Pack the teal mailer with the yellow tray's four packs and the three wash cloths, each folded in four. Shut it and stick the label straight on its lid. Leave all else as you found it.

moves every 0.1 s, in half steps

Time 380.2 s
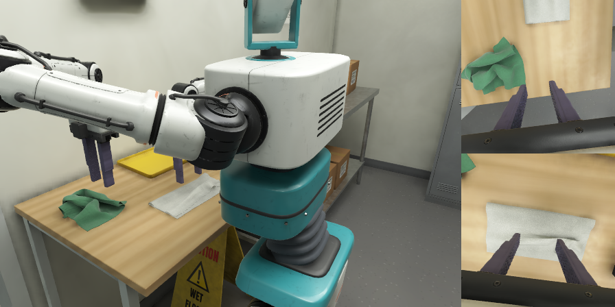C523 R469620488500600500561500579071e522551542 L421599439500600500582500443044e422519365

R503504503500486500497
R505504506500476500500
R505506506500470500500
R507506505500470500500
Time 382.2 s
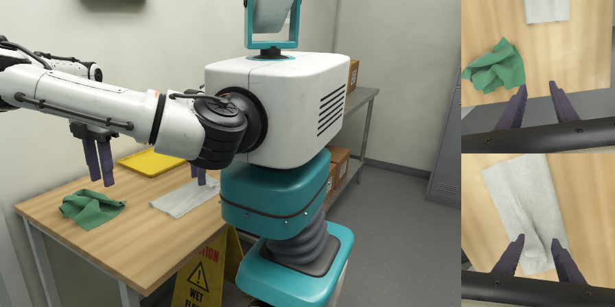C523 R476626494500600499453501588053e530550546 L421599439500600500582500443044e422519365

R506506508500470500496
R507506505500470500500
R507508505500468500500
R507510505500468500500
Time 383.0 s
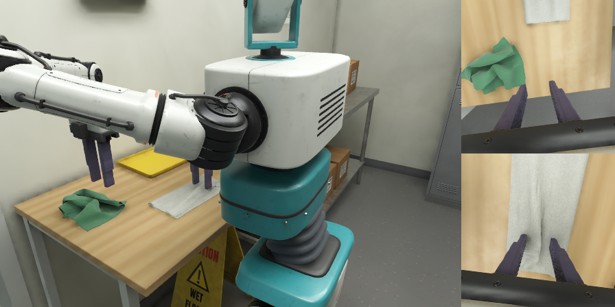C523 R478632496500600500422500562046e533553546 L421599439500600500582500443044e422519365

R500524500
R500512500500500500500
hold
hold
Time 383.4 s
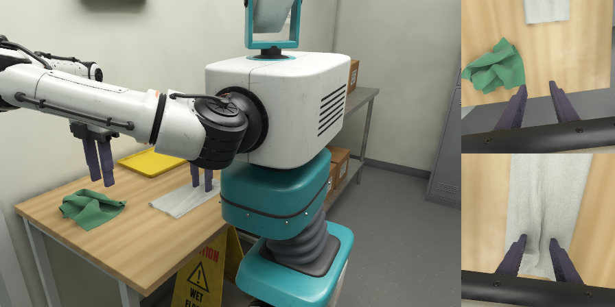C523 R478635496500600500421500561046e533554546 L421599439500600500582500443044e422519365

R502510499500500500505
R505510496500500500510
R506510495
R507510497500500500508
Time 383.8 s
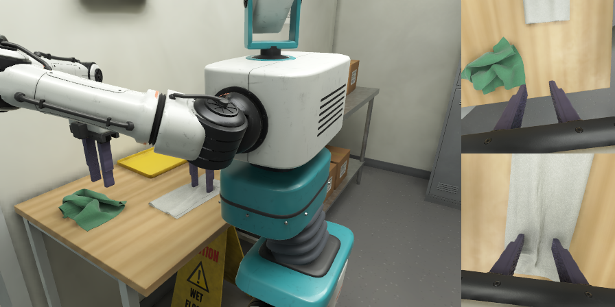C523 R479635496500600500420500561061e533554546 L421599439500600500582500443044e422519365

R509510495
R511510494500502500505
R509510495
R509510495502500499506
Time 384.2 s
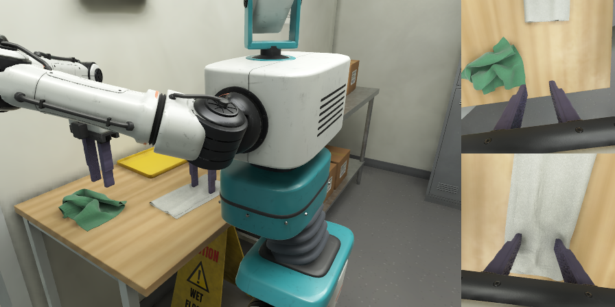C523 R479635495500600500421500561070e533554546 L421599439500600500582500443044e422519365

R509510495
R509510495
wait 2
R507510499
hold
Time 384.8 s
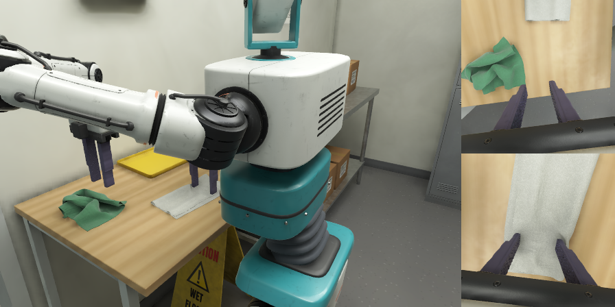C523 R480635495500600500421500561070e533554546 L421599439500600500582500443044e422519365

hold
hold
R504498499500502500500
R504484499500506500500
R500470500501514502500
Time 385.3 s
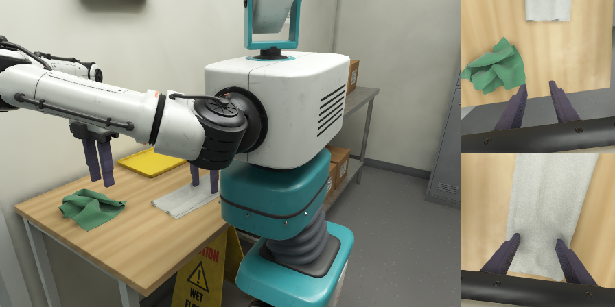C523 R481633494500600500422500562071e534553547 L421599439500600500582500443044e422519365

R497464497500520500500e496478501
R495474494500528500500
R493484495500532500500
R495492494500532500500
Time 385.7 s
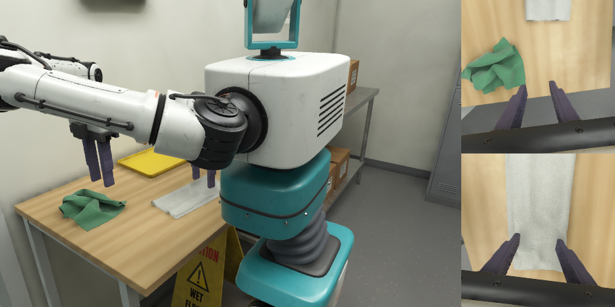C523 R480628494500600500433500575071e533551547 L421599439500600500582500443044e422519365

R494494492500534500500
R494496492500534500500
R493496495500532500500
R493496495500532500500
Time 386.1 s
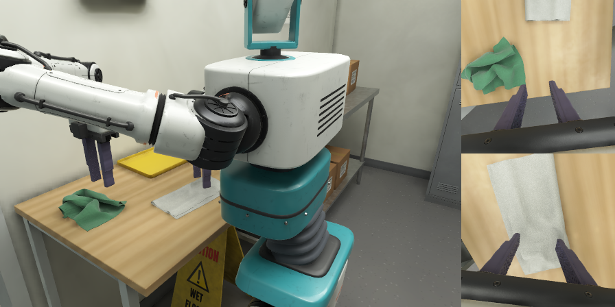C523 R479626492500600500457500590071e531551546 L421599439500600500582500443044e422519365

R494496492500534500500
R494496492500534500500
R493498495500532500500
R493498495500532500500
